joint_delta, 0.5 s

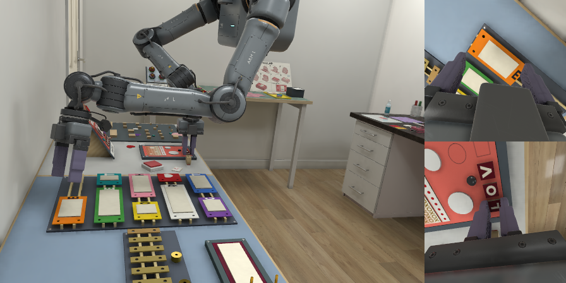R joints 61 11 -121 113 -66 -41 101, 178 -52 844, 0 0 -100, -100 0 0, 19. L joints 19 16 -6 80 1 -91 26, 567 390 927, 13 30 -95, 45 -87 -21, 94. Torso joints 637. Base. Camera 475 1273 1276, -27 -92 -27, -96 25 10

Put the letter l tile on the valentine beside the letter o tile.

R500502500499502500497510 B500500500
